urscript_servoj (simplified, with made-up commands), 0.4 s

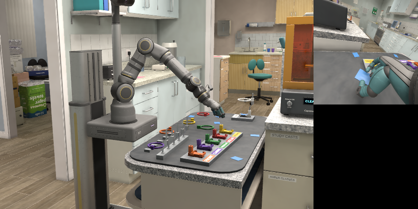R joints -50 25 -37 114 132 -9 -63, 555 113 76, 30 34 -89, 75 -66 0, 15, tips 14 19 91, 14 57 91, 5 36 59. Torso joints 476. Base. Camera 970 -1558 481, -41 89 -19, 91 41 -1
servoj([-0.8764, 0.4299, -0.6471, 1.9931, 2.3005, -0.1603, -1.0930])
rq_move(207)
set_thumb([0.014, 0.019, 0.091])
set_index([0.014, 0.057, 0.091])
set_middle([0.005, 0.036, 0.059])
set_torso([0.476])
set_base([0.000, 0.000, 0.0000])

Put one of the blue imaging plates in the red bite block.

servoj([-0.7949, 0.5064, -0.6581, 1.8831, 2.4149, -0.3679, -0.9873])
rq_move(214)
set_thumb([0.014, 0.020, 0.089])
set_index([0.015, 0.054, 0.090])
